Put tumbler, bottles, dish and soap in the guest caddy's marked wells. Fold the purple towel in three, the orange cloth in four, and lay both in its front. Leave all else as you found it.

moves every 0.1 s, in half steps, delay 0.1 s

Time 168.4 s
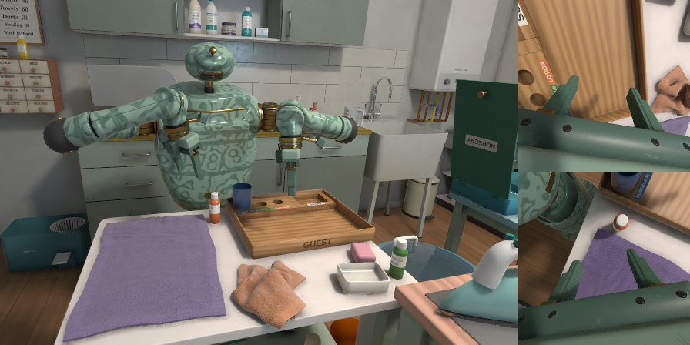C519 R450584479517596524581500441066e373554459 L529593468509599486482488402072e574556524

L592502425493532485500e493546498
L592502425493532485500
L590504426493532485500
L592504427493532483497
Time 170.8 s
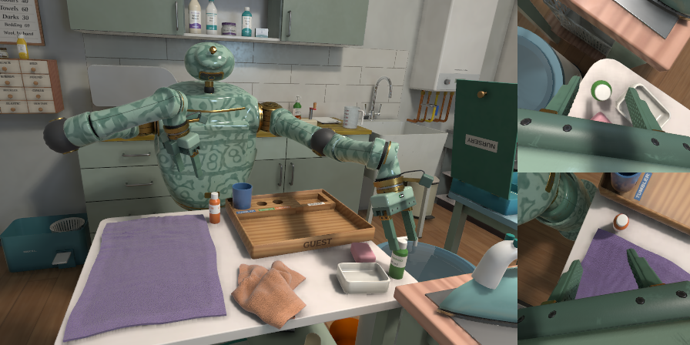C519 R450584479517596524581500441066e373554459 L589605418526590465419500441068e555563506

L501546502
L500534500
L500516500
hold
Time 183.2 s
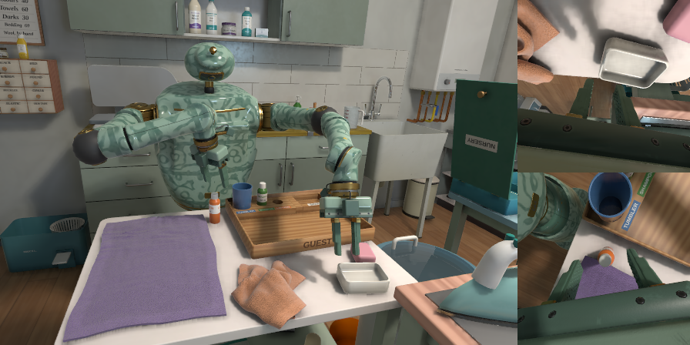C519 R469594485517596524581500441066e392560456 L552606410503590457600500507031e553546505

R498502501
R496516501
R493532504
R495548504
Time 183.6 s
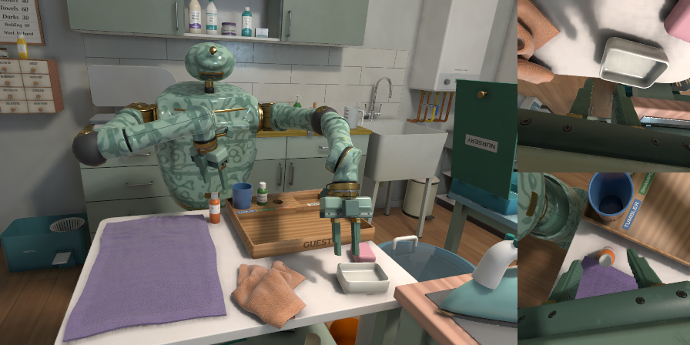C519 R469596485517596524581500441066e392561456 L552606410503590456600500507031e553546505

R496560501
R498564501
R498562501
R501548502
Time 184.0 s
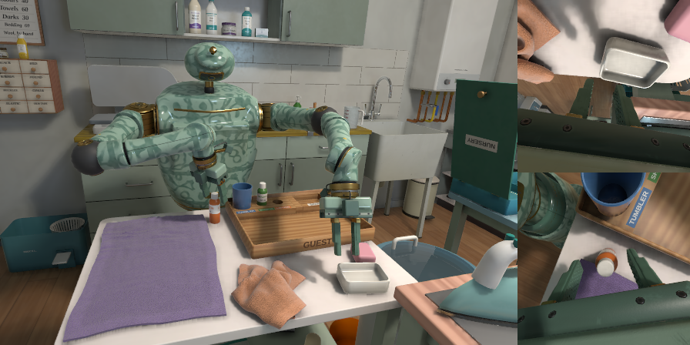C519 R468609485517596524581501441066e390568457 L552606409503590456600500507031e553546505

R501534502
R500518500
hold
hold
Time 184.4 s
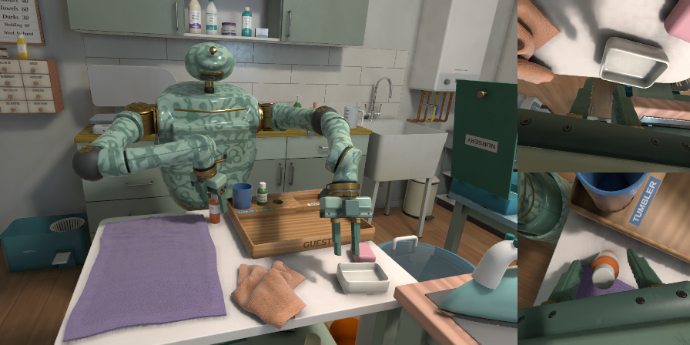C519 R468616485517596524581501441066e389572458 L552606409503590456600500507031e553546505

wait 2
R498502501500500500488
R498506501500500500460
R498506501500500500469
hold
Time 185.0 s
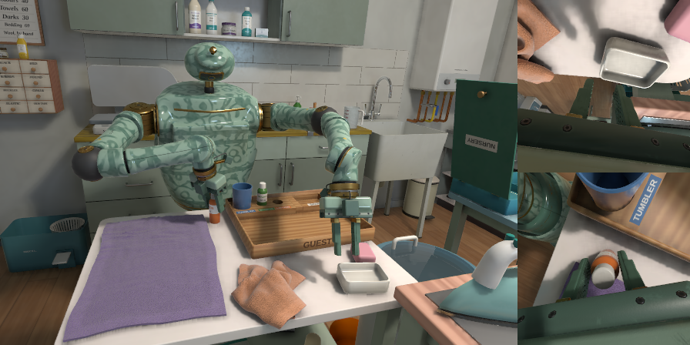C519 R468616485517596524581501441041e389572458 L552606409503590456600500507031e553546505

hold
R500500500
R500484500
R500460500
R499430503
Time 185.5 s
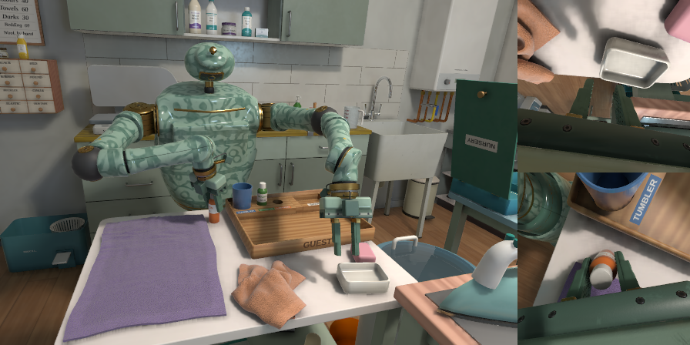C519 R468615485517596524581501441032e389572457 L552606409503590456600500507031e553546505

R501408504
R511396507500502500500e525448492
R525400513500508500500
R550420526498518501500
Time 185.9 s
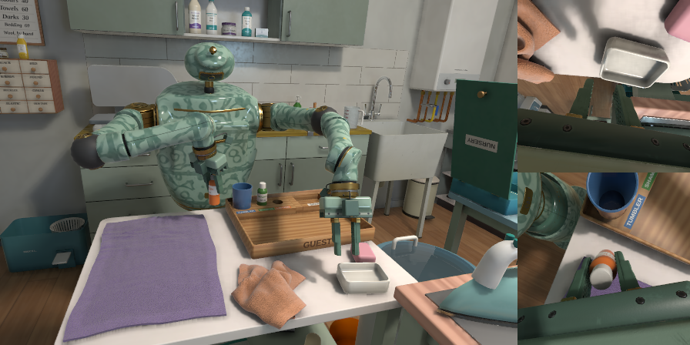C519 R469597486517596524580500441032e391562456 L552606409503590456600500507031e553546505

R573444538498526501500
R590470545498530501500
R595486550500534500500
R598494551500534500500
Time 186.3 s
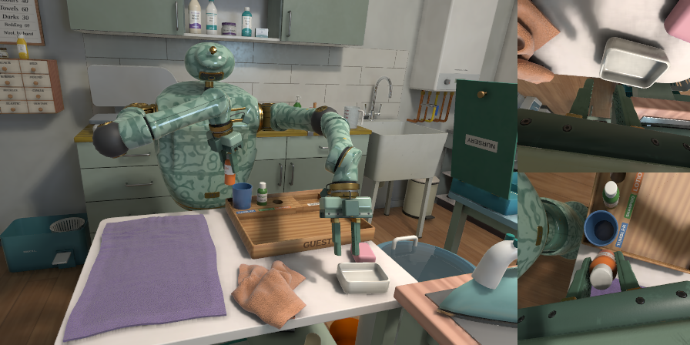C519 R483585492520596520569500428032e408554456 L552606410503590456600500507031e553546505

R598496551499534498500e602502531
R600498550499534496500
R597506549499534496500
R587528544499532496500
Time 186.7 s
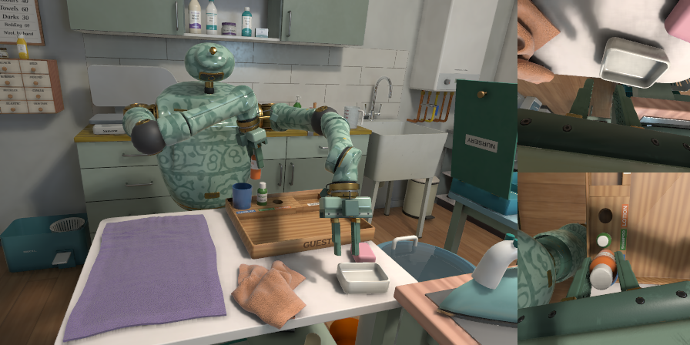C519 R504584503524596514549501413032e430553463 L552606409503590456600500507031e553546505

R575554539501528496500
R550576524501518497500
R524586511501508497500e513566515
R506574505e497558505
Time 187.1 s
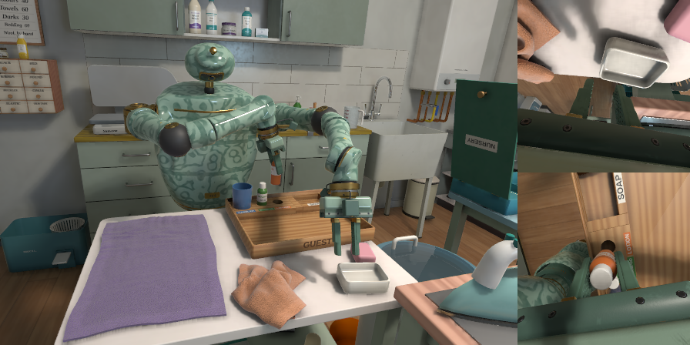C519 R519594511527596509532500405032e443558471 L552606410503590456600500507031e553546505

R499552503
R498526501
hold
hold
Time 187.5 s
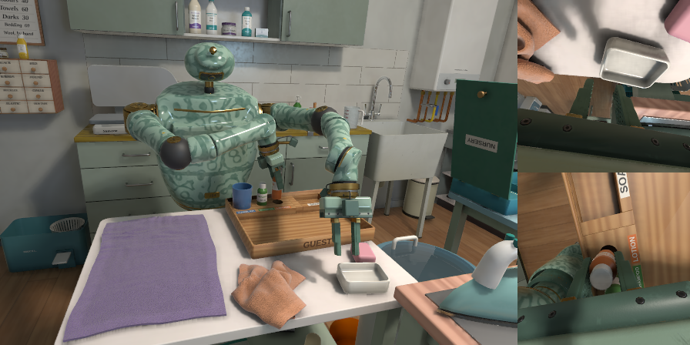C519 R520606511528596510531501405032e443567471 L552606409503590456600500507031e553546505

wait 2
R500500500
R502500499
R506502498
R508502498
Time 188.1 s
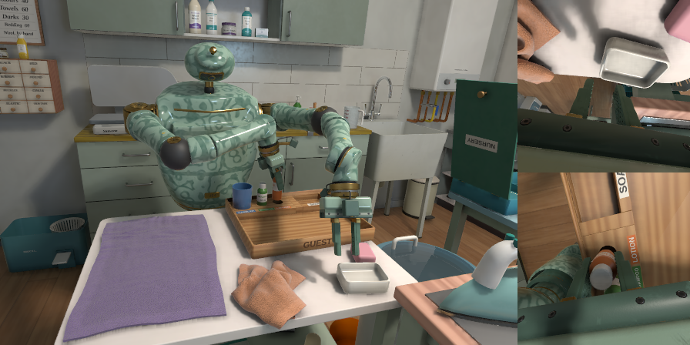C519 R520606511528596510531501405032e443567471 L552606409503590456600500507031e553546505

R508502498
R504504499
R500508500
R498508501
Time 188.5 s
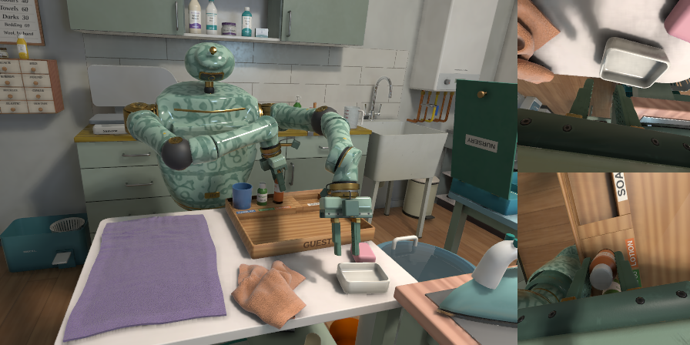C519 R522607510528596510531501405032e444567472 L552606409503590456600500507031e553546505

R496508501
R496510501
R498510501
R498510501
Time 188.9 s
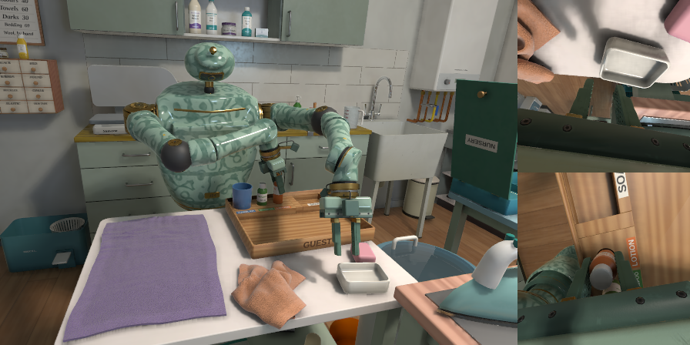C519 R521610510528596510531501405032e443569472 L552606409503590456600500507031e553546505

R500510500
R501510502
R501510502
R499510503
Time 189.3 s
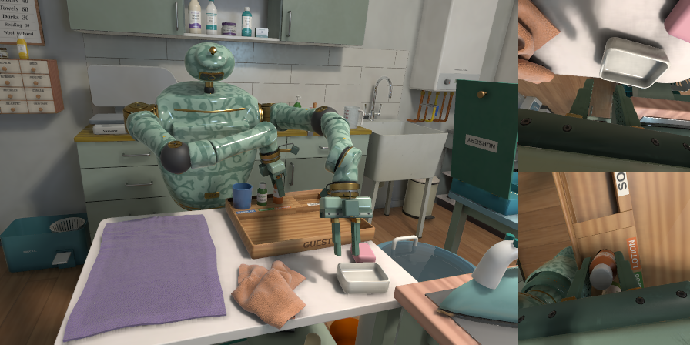C519 R521612510528596510531500405032e443570472 L552606409503590456600500507031e553546505

R498510501
R498510501
R501510502
R501510502
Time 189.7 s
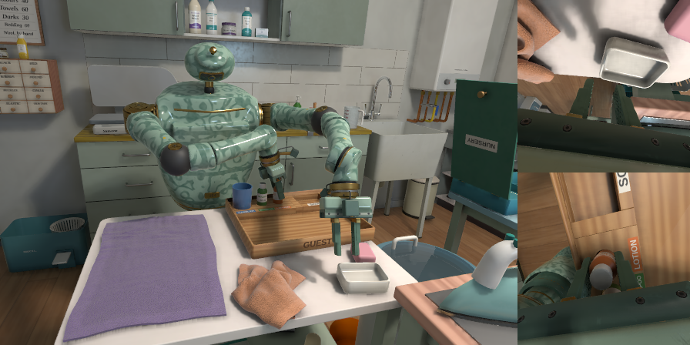C519 R521614510528596510531501405032e442572472 L552606409503590456600500507031e553546505

R500498500
hold
hold
hold
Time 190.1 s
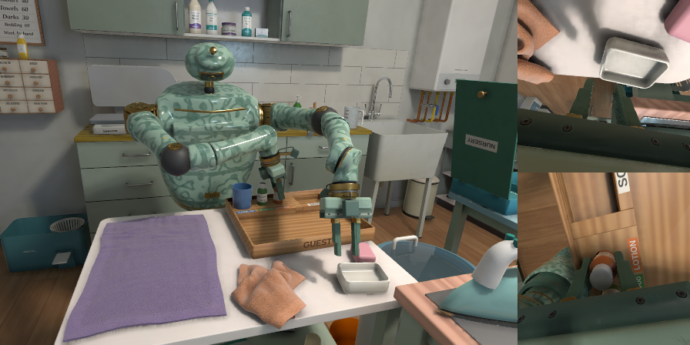C519 R521615510528596510531501405032e442572472 L552606409503590456600500507031e553546505

R499498503
hold
R499500503500500500514
hold
hold
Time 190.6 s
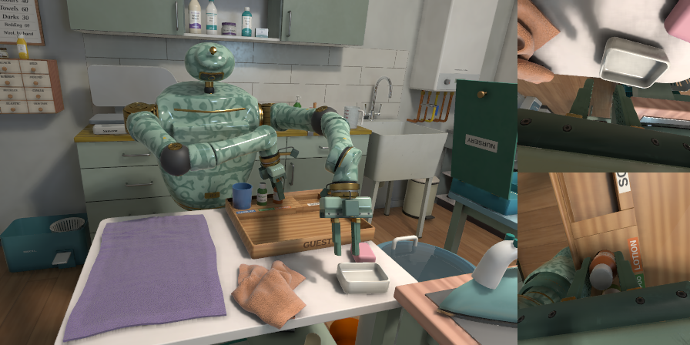C519 R521615510528596510531501405036e443572472 L552606409503590456600500507031e553546505

R500498500
hold
R500484500
R499464503
R499438503
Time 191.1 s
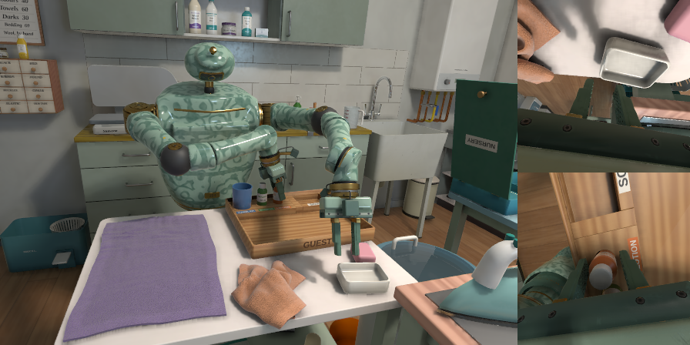C519 R521613510528596510531501405046e443571472 L552606409503590456600500507031e553546505

R498414501
R479410494499500503500
R449424485
R421452475497502505500e447476464
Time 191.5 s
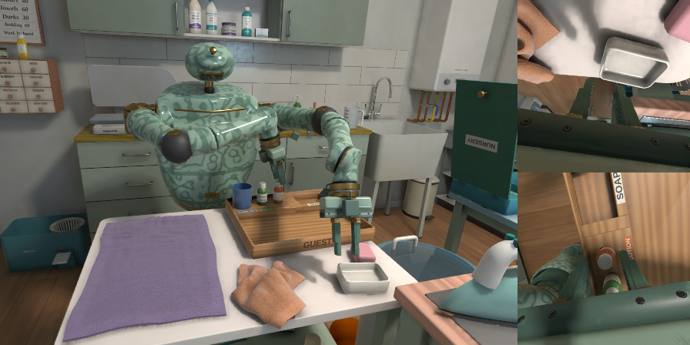C519 R520598510527596509531500405046e443560470 L552606410503590456600500507031e553546505

R402482468498502507500
R392498465499500509500
R391502465499500509500
R390502463499502509500
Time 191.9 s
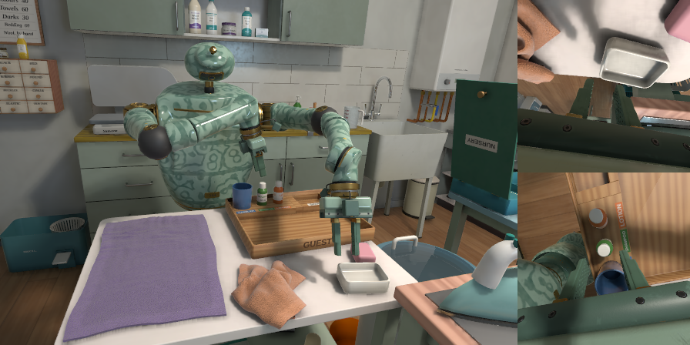C519 R501591503524597508530500405046e429557462 L552606409503590456600500507031e553546505

R391502465499502509500
R388500464497500509500e401500479
R391500465497500509503
R391502465499502509500
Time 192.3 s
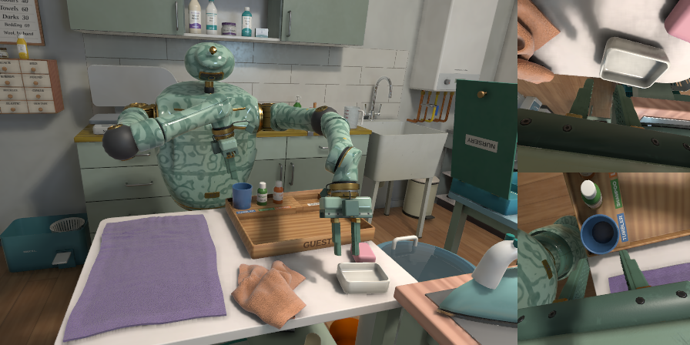C519 R478591496519598506530500405046e408557456 L552606409503590456600500507031e553546505

R391502465499502509500
R388502464499502509500
R391500465497500509500
R391500465497500509500
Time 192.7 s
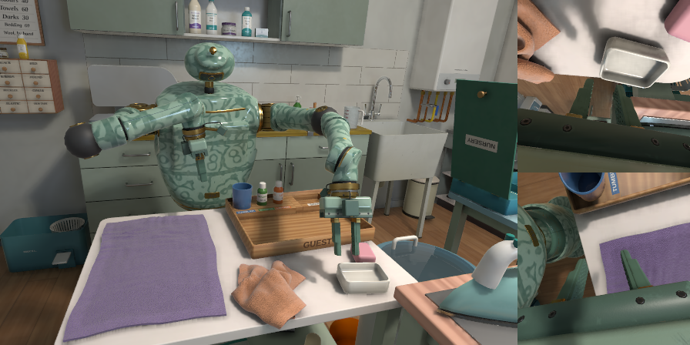C519 R458592489515599504529500404049e384556456 L552606409503590456600500507031e553546505

R391502465499502509500
R389502466499502509500
R389500466499500509500
R388500464497500509500
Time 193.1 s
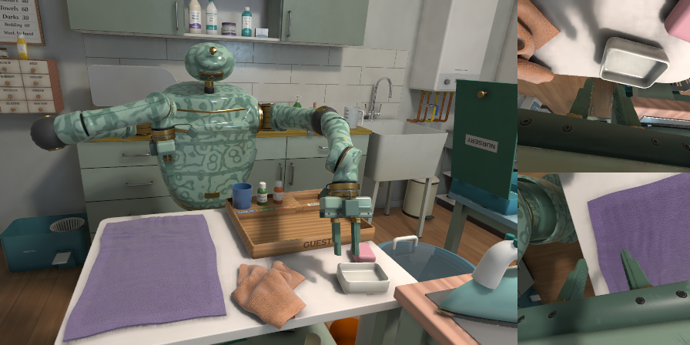C519 R432592481509600503528500404049e359553465 L552606409503590456600500507031e553546505

R391502465497502509500
R393500467499502509500
R397500467499502509500
R416502474
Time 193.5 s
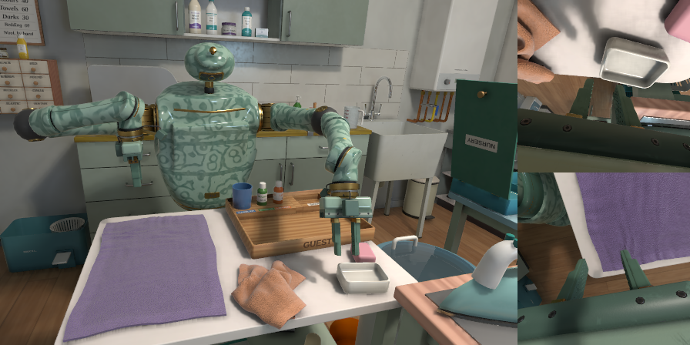C519 R410592473504600501527500404049e338552483 L552606409503590456600500507031e553546505

R438502482497500505500
R463500491
R486500496
hold
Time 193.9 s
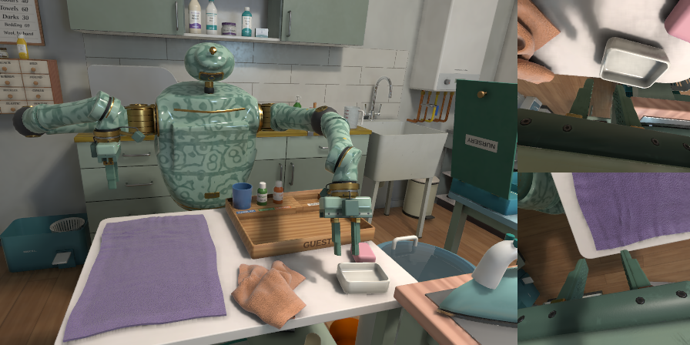C519 R396592469501600500527499404049e330552494 L552606410503590456600500507031e553546505

R500500500501500502500
hold
hold
L495512504
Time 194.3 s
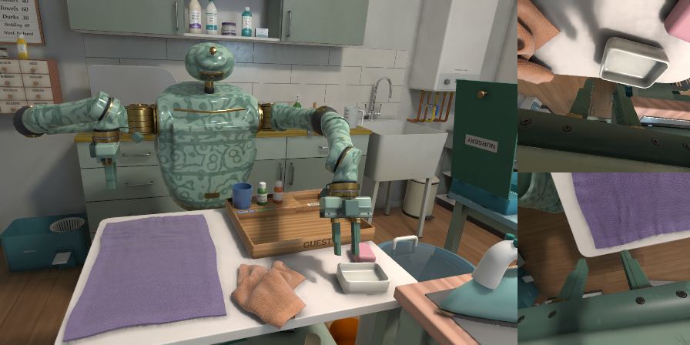C519 R396592469500600500527500404049e330552494 L552606409503590456600500507031e553546505

L492526507500502500500
L494540506
L497546503
L499542503
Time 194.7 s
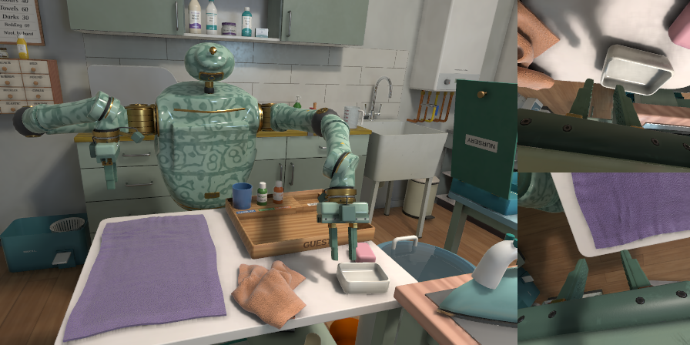C519 R396592469500600500527500404049e330552494 L551610410503590456600500506031e554548505

L501530502
L499516503
hold
hold
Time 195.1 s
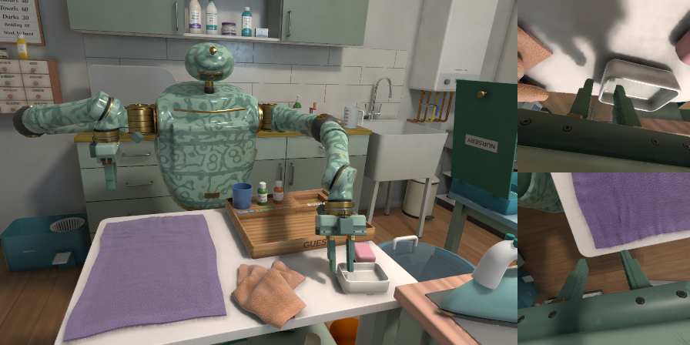C519 R396592469500600500527500404049e330552494 L551618410503590456600500506031e554552505

hold
L501498502500500500469
hold
hold
L500498500
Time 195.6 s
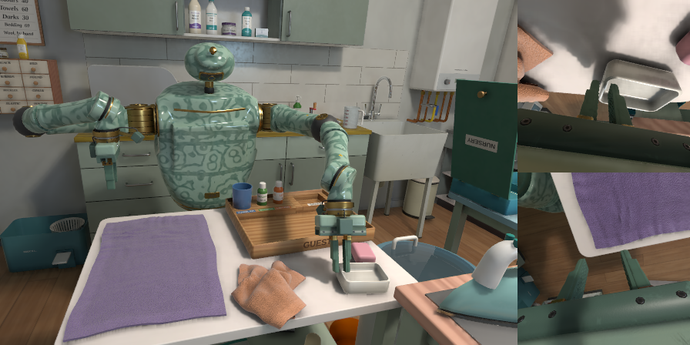C519 R396592469500600500527500404049e330552494 L551618411503590456600500506015e554552505

L500486500
L500466500
L502440506499504498500
L500418515503510495500e511450513
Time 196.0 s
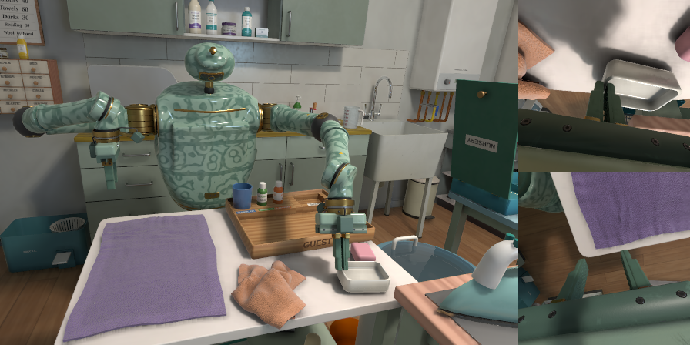C519 R396592469500600500527500404049e330552494 L551615410502590456600500506004e554551505

L503424529506518492500e516446518
L504454541509526489500
L505484549513532488500
R501498502 L505494551513534488500
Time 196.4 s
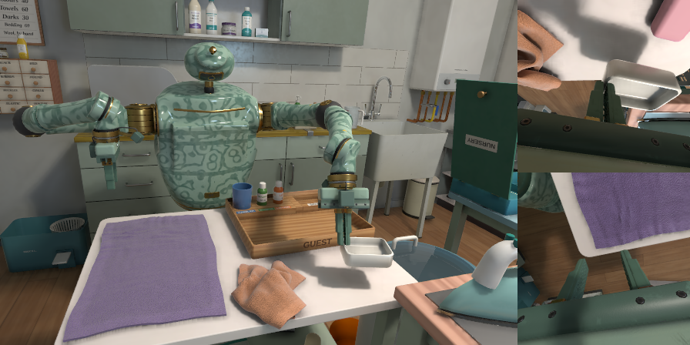C519 R396592469500600500527500404049e330552494 L551602416502591459600495494004e558541509

L504496553512536490500
L504496553512536490500
L504498551513536489500
L504498551512536490500
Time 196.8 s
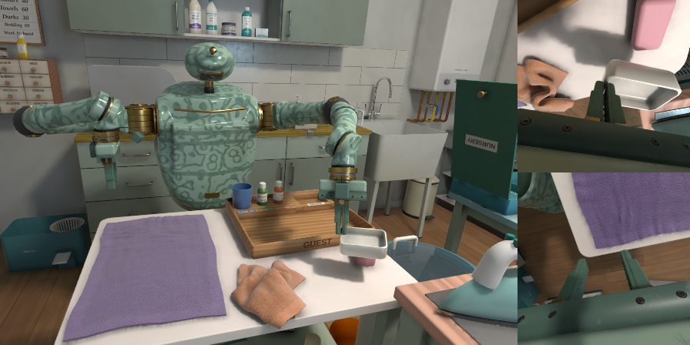C519 R396592469500600500527500404049e330552494 L552601426500594467594489468004e564539515

L505496551512536490500
L506496553512536492500
L504496553510536493500
L504496553510536493500
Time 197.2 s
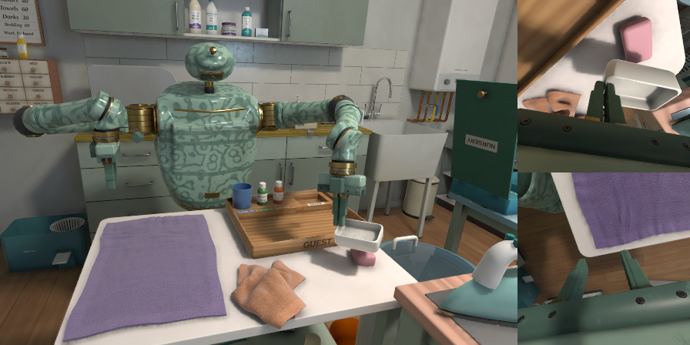C519 R396592469500600500527500404049e330552494 L553601437499597476582487444004e569539521

L505496551511536494500e518496524
L505498551511538494500e516492524
L504498551511538494500
L504496551511536496500
